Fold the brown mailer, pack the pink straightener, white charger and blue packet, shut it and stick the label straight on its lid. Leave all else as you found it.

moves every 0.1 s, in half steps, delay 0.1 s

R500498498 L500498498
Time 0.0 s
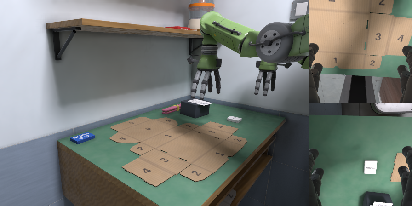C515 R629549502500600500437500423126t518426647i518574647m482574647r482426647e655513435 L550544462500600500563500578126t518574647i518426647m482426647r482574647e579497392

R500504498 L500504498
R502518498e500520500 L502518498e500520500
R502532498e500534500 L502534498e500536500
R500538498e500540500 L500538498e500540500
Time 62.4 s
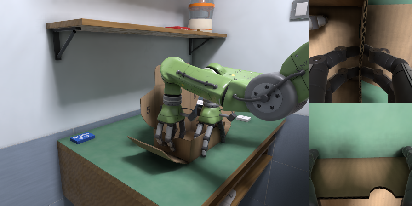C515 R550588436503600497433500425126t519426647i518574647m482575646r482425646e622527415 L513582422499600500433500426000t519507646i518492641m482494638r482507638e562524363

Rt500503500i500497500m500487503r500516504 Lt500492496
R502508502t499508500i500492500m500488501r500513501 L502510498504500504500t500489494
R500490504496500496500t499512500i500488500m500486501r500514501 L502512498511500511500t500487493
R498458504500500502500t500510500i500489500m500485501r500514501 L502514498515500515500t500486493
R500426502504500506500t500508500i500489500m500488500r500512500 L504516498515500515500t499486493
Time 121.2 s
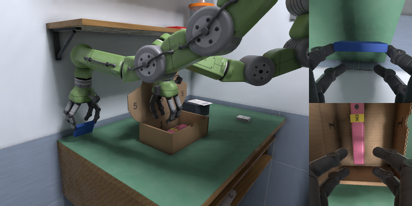C515 R509564446503598519574510434038t518473646i518527647m482527646r482473646e583519435 L428572452485598512437500423074t518545647i518455647m482471645r482529645e501511400

hold
Lm500502500
L504496500
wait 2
Lt500490499i500516499
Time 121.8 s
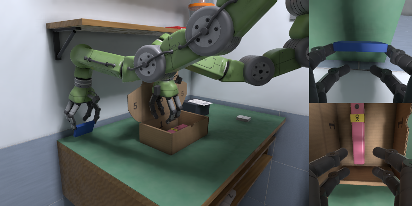C515 R509564446503598519574510434038t518473646i518527647m482527646r482473646e583519435 L428572452485598512437500423074t518544647i518455647m482476644r482524644e501511401

Lt500496500i500505500
Lt500501500i500499500m500499500r500501500
Lt500501500i500499500m500498500r500502500
Lt500502500i500499500m500497500r500503500
Lt500502500i500498500m500497500r500503500
Lt500505500i500495500m500492501r500508501
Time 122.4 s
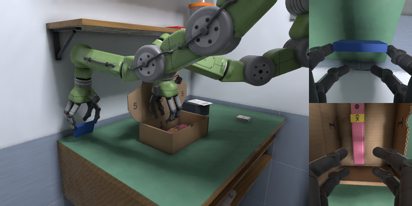C515 R509564446503598519574510434038t518473646i518527647m482527646r482473646e583519435 L428572452485598512437500423078t518546647i518452647m482474645r482526644e501511401

Lt500510500i500489500m500480502r500520502
Lt500514500i500485500m500472502r500528502
Lt500516500i500483500m500471501r500529501
Lt500508500i500490500r500520500
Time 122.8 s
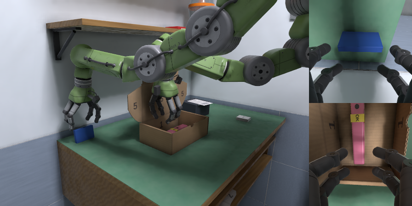C515 R509564446503598519574510434038t518473646i518527647m482527646r482473646e583519435 L428572452485598512437500423098t518556647i518443647m482457647r482543646e501511401

Lt500504500i500497500
Lt500498500i500502500
Li500504500m500498500
Lr500501500
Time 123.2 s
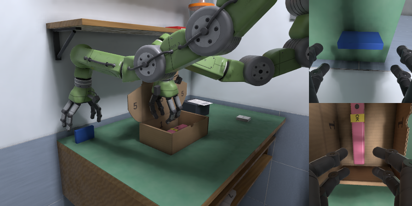C515 R509564446503598519574510434038t518473646i518527647m482527646r482473646e583519435 L428572452485598512437500423115t518565647i518434647m482438647r482562647e501511401

L504492500i500502500
L504488500
hold
L502496500
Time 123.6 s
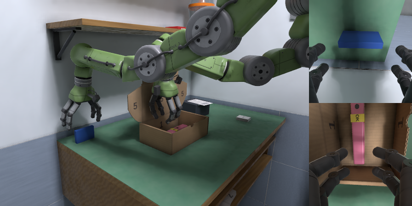C515 R509564446503598519574510434038t518473646i518527647m482527646r482473646e583519435 L428571453485598512437500423110t518563647i518437647m482437647r482563647e501511401

hold
hold
L506520502500510500500t500498500i500502500m500502500r500497500
L508542501500522500500t500495500i500504500m500504500r500495500
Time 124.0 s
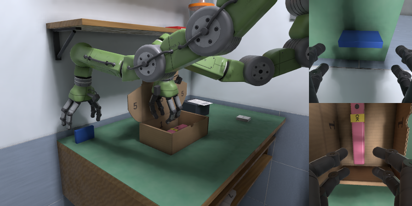C515 R509564446503598519574510434038t518473646i518527647m482527646r482473646e583519435 L428571453485598512436500423110t518563647i518437647m482437647r482563647e501511401

L510552501500526500500m500504500r500495500
L508546501500524500500i500504500m500504500r500495500
L506542502500516500500t500498500i500504500m500505500r500495500
L504534500i500504500r500495500
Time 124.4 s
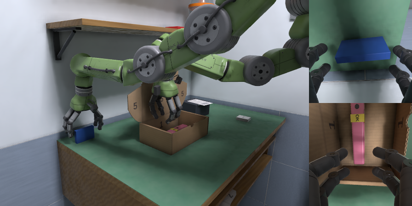C515 R509564446503598519574510434038t518473646i518527647m482527646r482473646e583519435 L429581453488598514425500434102t518558647i518440647m482441647r482558646e500511401

L504522500t500498500i500504500m500505500r500494500
L504512500t500497500i500504500m500505500r500494500
L504504500t500497500i500504500m500505500r500494500
Lt500497500i500505500m500505500r500494500
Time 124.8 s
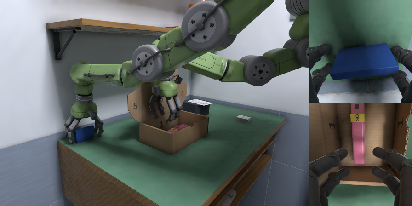C515 R509564446503598519574510434038t518473646i518527647m482527646r482473646e583519435 L429587453489598514423500437096t518556647i518445647m482446647r482551646e499511401

Lt500496500m500505500r500494500
Lt500496500i500505500m500505500r500495500
Lt500496500i500506500m500505500r500495500
Lt500496500m500505500r500495500
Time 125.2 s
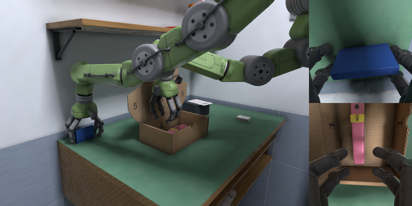C515 R509564446503598519574510434038t518473646i518527647m482527646r482473646e583519435 L429587453489598514423500436090t518553647i518446646m482452647r482545646e499511401

Lt500495500i500506500m500505500r500495500
L504498498t500495500i500506501m500505500r500495500
L504478498t500495500i500506501m500505500r500495500
L502456500t500496500i500506500m500505500r500495500
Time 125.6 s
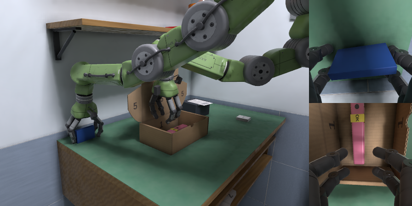C515 R509564446503598519574510434038t518473646i518527647m482527646r482473646e583519435 L430587453489598514423500436080t518547647i518451646m482458647r482539646e500511401

L502430500t500497500i500505500m500505500r500495500
L504422500t500496500i500505500m500505500r500495500
L504446500t500495500i500505500m500505500r500495500
L504478500500500500500t500495500i500505500m500505500r500495500
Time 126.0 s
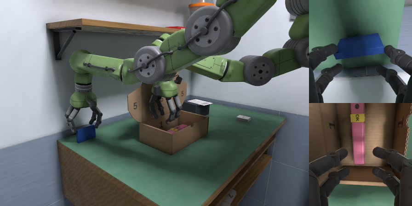C515 R509564446503598519574510434038t518473646i518527647m482527646r482473646e583519435 L429575453488598515423500436071t518544647i518457646m482463647r482534646e501512400

Lt500495500i500505500m500505500r500495500
Lt500495500i500505500m500505500r500495500
Lt500495500i500505500m500505500r500495500
Lt500495500i500505500m500505500r500495500
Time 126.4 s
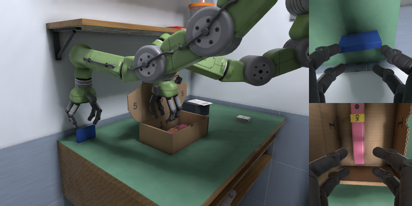C515 R509564446503598519574510434038t518473646i518527647m482527646r482473646e583519435 L429572453488598514423500436059t518537647i518462647m482468647r482528646e501511400

Lt500495500i500505500m500505500r500495500
Lt500501500i500499500m500493500r500510500
Lt500508500i500493500m500486500r500517500
Lt500514500i500486500m500481500r500522500
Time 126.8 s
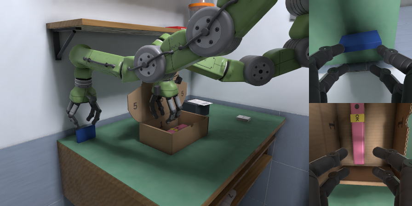C515 R509564446503598519574510434038t518473646i518527647m482527646r482473646e583519435 L429572453488598515423500436049t518532647i518467647m482472647r482525646e501511400

Lt500517500i500483500m500481500r500521500
Lt500518500i500481500m500481500r500520500
Lt500516500i500482500m500481500r500519500
Lt500513500
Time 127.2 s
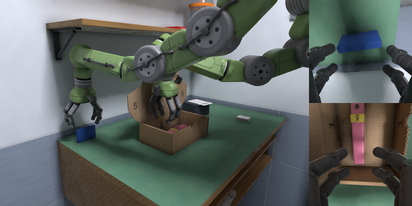C515 R509564446503598519574510434038t518473646i518527647m482527646r482473646e583519435 L429572453488598515423500436085t518551647i518450647m482450647r482550647e501511400

hold
hold
hold
Lt500499500
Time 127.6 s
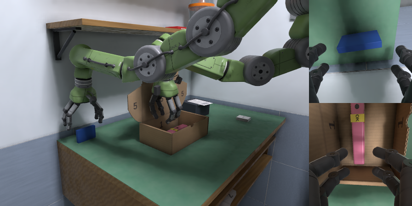C515 R509564446503598519574510434038t518473646i518527647m482527646r482473646e583519435 L429572453488598515423500436110t518564647i518438647m482437647r482563647e501511400

hold
hold
L502492500
L502488500
hold
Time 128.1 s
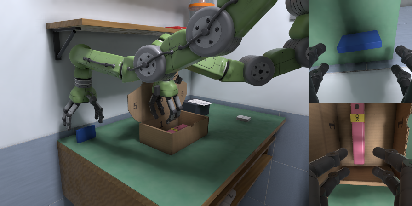C515 R509564446503598519574510434038t518473646i518527647m482527646r482473646e583519435 L429572453488598514423500436109t518563647i518438647m482437647r482563647e501511400

L504496500
hold
hold
L500508504500486500500t500495500i500504500m500504500r500496500
L498518506500474500500
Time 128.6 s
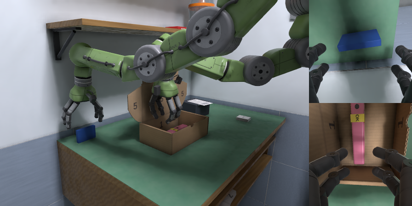C515 R509564446503598519574510434038t518473646i518527647m482527646r482473646e583519435 L429571453488598515423500436109t518563647i518438647m482437647r482563647e501511400

L498522506500472500500i500504500r500496500
L500520504500478502500t500498500i500504500m500504500r500496500
L502520502500488502500i500504500r500496500
L502518500t500498500m500504500
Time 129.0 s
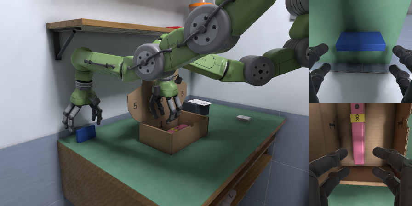C515 R509564446503598519574510434038t518473646i518527647m482527646r482473646e583519435 L428576454486598512435500424100t518558647i518442647m482441647r482558647e500510402

L502508500t500498500
L502500500500500500500t500498500i500505500m500505500r500495500
Lt500500499i500501500m500501500r500499500
Lt500498500i500504500m500503500r500496500
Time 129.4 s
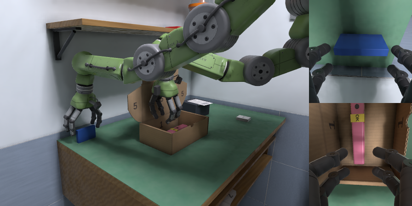C515 R509564446503598519574510434038t518473646i518527647m482527646r482473646e583519435 L428578455485598512437500422093t518556647i518447647m482446647r482554647e500510402

Lt500494501i500507501m500499500r500501500
Lt500490501
Lt500490501i500507501
Lt500491500i500507500
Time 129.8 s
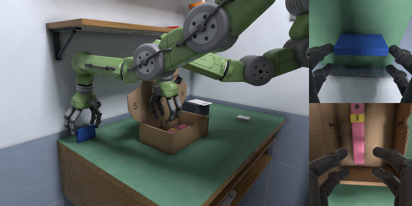C515 R509564446503598519574510434038t518473646i518527647m482527646r482473646e583519435 L428578455486598512437500422082t518550648i518452647m482446647r482553647e500510402

Lt500491500i500507500
Lt501490500
Lt501490500
Lt501490500
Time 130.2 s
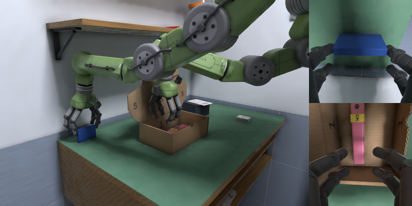C515 R509564446503598519574510434038t518473646i518527647m482527646r482473646e583519435 L428578455486598512437500422075t519544648i518453648m482446647r482554647e500510402

Lt500490500
hold
hold
L512498493
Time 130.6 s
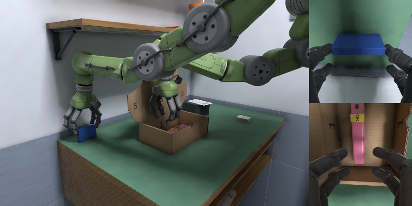C515 R509564446503598519574510434038t518473646i518527647m482527646r482473646e583519435 L428578455485598512437500422075t519542648i518451648m482446647r482554647e500510402

L519500487500500498500
L521502485498500496500
L521506485496500494500
L523512485494500494500
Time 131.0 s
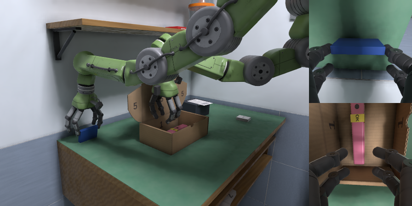C515 R509564446503598519574510434038t518473646i518527647m482527646r482473646e583519435 L431578453487598511437500422075t519541648i518450647m482446647r482554647e502513401

L523514485494500492500
L521518485496500492500
L517522487496500492500
L515522489494500492500
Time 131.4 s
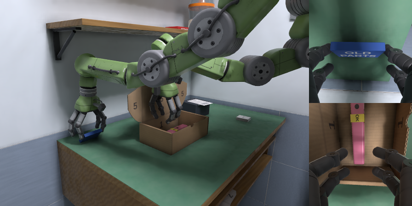C515 R509564446503598519574510434038t518473646i518527647m482527646r482473646e583519435 L436582449492599507437500422075t519541648i518450647m482446647r482554647e503515400

L511520491494500494500
L510520493496500494500
L508516496496500496500
L506508498
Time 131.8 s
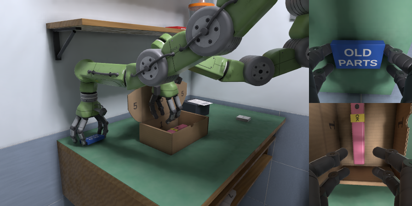C515 R509564446503598519574510434038t518473646i518527647m482527646r482473646e583519435 L437587447497600503437500422075t519541648i518450647m482446647r482554647e502513401

hold
hold
L502504500496500494500t500508498i500498499m500504500r500496500
L502504500493500490500
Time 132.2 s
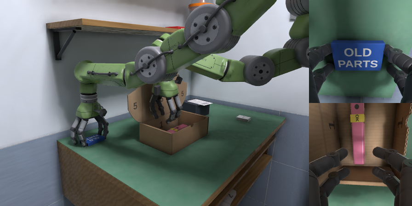C515 R509564446503598519574510434038t518473646i518527647m482527646r482473646e583519435 L437587447497600502437500422075t519541648i518450647m482446647r482554647e501512401

L504502500494500492500r500496500
Li500498500m500504500r500495500
Lm500505500r500495500
L506502496500500500500r500495500
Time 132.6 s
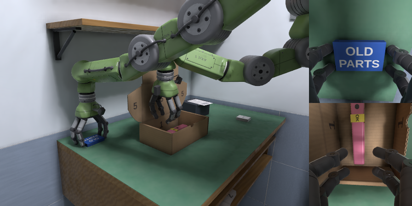C515 R509564446503598519574510434038t518473646i518527647m482527646r482473646e583519435 L437588447502600498437500422084t519549647i518448647m482448647r482551647e497505405

Lt500501500m500505500r500495500
Lm500505500r500494500
Lm500505500
Lm500506500r500494500
Lr500494500
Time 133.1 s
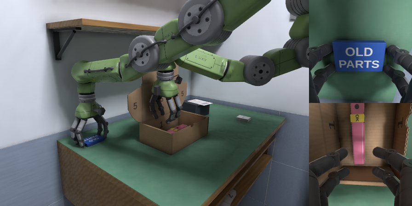C515 R509564446503598519574510434038t518473646i518527647m482527646r482473646e583519435 L437588447502600498437500422086t519550647i518448647m482451646r482547646e497505404

Lm500506501
Lt500498500i500502500m500504501r500497501
Lt500493500i500510500m500511500r500490500
Lt500489500i500517500m500517499r500483499
Lt500489499i500518499m500520498r500480498
L504500498i500514500
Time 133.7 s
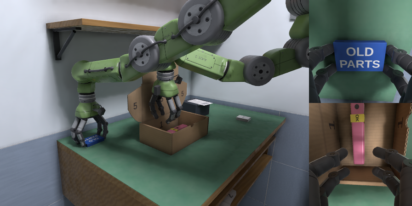C515 R509564446503598519574510434038t518473646i518527647m482527646r482473646e583519435 L437588447502600498437500422076t519545647i518453647m482454646r482545646e497505404

L504498498m500518499
L504490498500500500500t500492500
L504468498502500504500
L504444496507500510500
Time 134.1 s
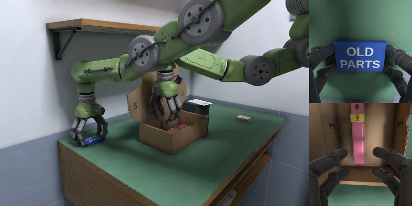C515 R509564446503598519574510434038t518473646i518527647m482527646r482473646e583519435 L437587447502600498437500422074t519544646i518454647m482455646r482545646e497506404

L507428492513500515500
L507426490515500519500
L505454492
L502484496502500504500
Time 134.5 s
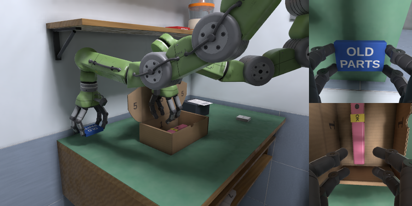C515 R509564446503598519574510434038t518473646i518527647m482527646r482473646e583519435 L438574446492599506437500422074t519544647i518454647m482455646r482545646e506517397

hold
L502498502
R513496509498506502500t500503500i500496500m500497500r500503500 L505492490502502502500
R547490541491528509500t500504500m500496500r500504500 L515478449509506509500
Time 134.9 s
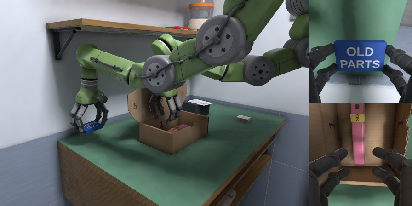C515 R509564446503598518574510434038t518473646i518527647m482527646r482473646e583519435 L438573446491599507437500422074t519544647i518454647m482455646r482545646e507517397

R577484571485550513500t500501500i500498500m500498500r500502500 L529466414513508515500
R591480582485558517500t500506498i500490497m500490497r500510497 L550464407
R591480584487560517500t500501500i500499500m500498500r500501500 L563468412498502500500
R590484587487560517500t500505499i500493498m500494498r500507498 L571476421494500492500
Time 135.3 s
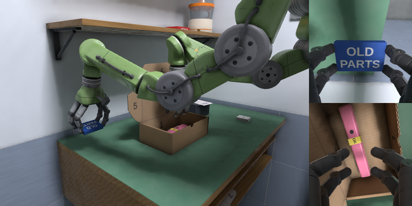C515 R524561460497600508546509412027t518478645i518521645m482521645r482479645e600524441 L445566429484598515434500425074t519544647i518454647m482455646r482545646e520528382

R588486587489560519500t500498502i500504502m500503502r500496502 L576480431491500489500
R588484585493560520500t500498501i500503501r500497501 L584480441489500487500
R589484583495560520500 L593482454487500487500
R591484582497560522500 L601488486487500485500
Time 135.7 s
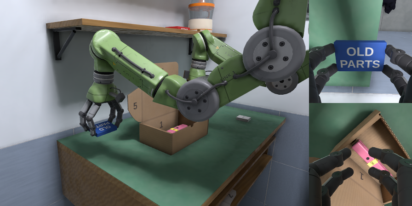C515 R542557478484599505503505400029t518477647i518522646m482522646r482478646e615529440 L461562415491599509434500425074t519544647i518454647m482455646r482545646e532529375

R575490569499560522500e543518477 L605492515487500487500
R524508533503560522500 L603496538491500491500
R472528494505560520500 L597500550496500494500
R433542462507560520500 L592504560500500498500
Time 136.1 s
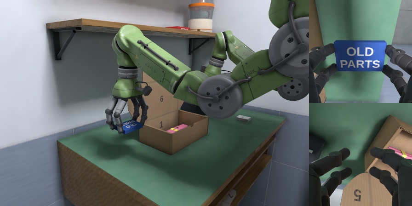C515 R552557488472595514460502408031t518477647i518523646m482523647r482477646e622535435 L483560418497600502434499425074t519544647i518454647m482455646r482545646e542527374

R425548453509552519500 L590504564502500502500
R452556467507532514500 L592504564502500500500
R485562487 L594504564500502496500
R500566496 L594506564498502494500
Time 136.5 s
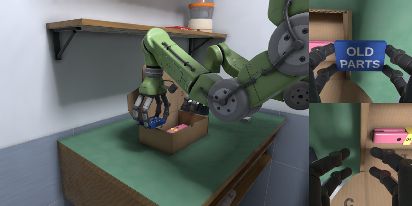C515 R540567482469591528434501425031t518477647i518523646m482523647r482477646e624539434 L499561430496600502434499425074t519544647i518454647m482455646r482545646e546529374

R502558498 L588510561498500494500
R502534498 L571526548
L550546531500500496500
L525564514
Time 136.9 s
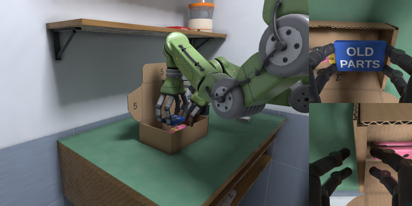C515 R540578482469591528434500425031t518477647i518523646m482523647r482477646e627541433 L517564442499600500434499425074t519544647i518454647m482455646r482545646e548530377

L508574503
L502574498
L502566498
L502548498
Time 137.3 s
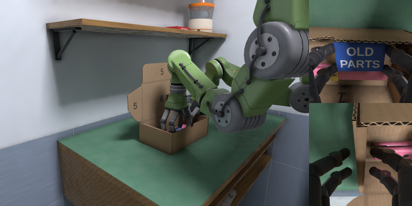C515 R540578482469591528434500425031t518477647i518523646m482523647r482477646e627541433 L520580444500600499434500425074t519544647i518454647m482455646r482545646e549539376

L502530498
hold
L500502498
hold
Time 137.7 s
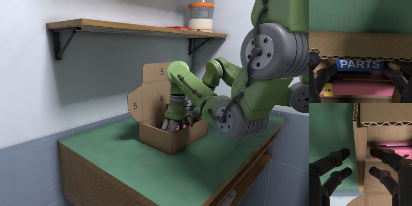C515 R540578482469591528434500425031t518477647i518523646m482523647r482477646e627541433 L520587444501600500434500425074t519544647i518454647m482455646r482545646e550541375

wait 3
R500498498
hold
hold
L502502498t500493500i500512499m500516499r500483499
Lt500497500i500505500m500507500r500492500
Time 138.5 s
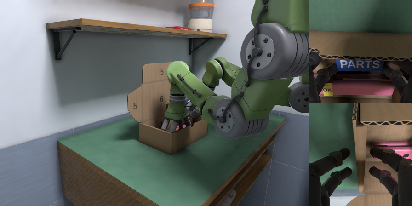C515 R540578482469591528434500425031t518477647i518523646m482523647r482477646e627541433 L520587444501600500434500425074t519544647i518454647m482455646r482545646e550541375

L502500498t500501500i500499500m500499500r500501500
L502494498t500501500
L502478498t500502500i500498500m500499500r500501500
L500458500t500502500i500498500m500498500r500502500
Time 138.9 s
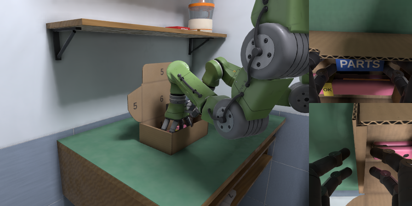C515 R540578482469591528434500425031t518477647i518523646m482523647r482477646e627541433 L520586444501600500434500425078t519546647i518452647m482453646r482547646e550541375

L500434500t500504500i500496500m500496500r500503500
Re500502500 L500420500t500505500i500495500m500495500r500506500e495464514
L502414500i500497500r500505500
L502418500i500499500m500498500r500503500
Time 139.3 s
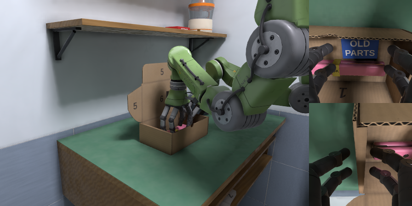C515 R540578481468591528434500425031t518477647i518523646m482523647r482477646e627541433 L520572444500600500434500425087t519551647i518448647m482449647r482551646e549536377

L502448498
hold
L500498500
hold
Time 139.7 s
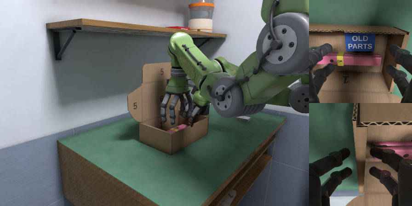C515 R540578481469591528434500425031t518477647i518523646m482523647r482477646e627541433 L520563444500600500434500425088t519552647i518448647m482448647r482552646e549528378

Rt500503500i500498500m500497500r500502500
R500500500t500505500i500495500m500495500r500504500
Rt500505500m500495500r500504500 L502498498
Rt500505500i500495500m500495500r500504500
